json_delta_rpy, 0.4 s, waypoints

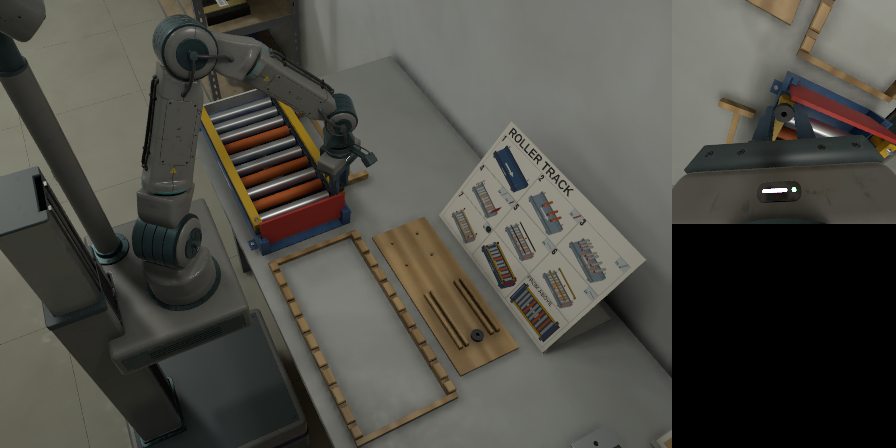R 476 66 910, 1 0 -100, -86 -50 -1, 27. Base. Camera 86 -785 1967, 25 56 -79, 91 -41 0

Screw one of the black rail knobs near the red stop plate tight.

{"arm": {"position": {"x": -0.7, "y": 0.3, "z": -0.1}, "rotation": {"roll": 0.0, "pitch": 0.1, "yaw": -47.4}, "grip": 0.17}, "base": {"forward": 0.1, "left": 0.1, "turn_left": 0.0}}
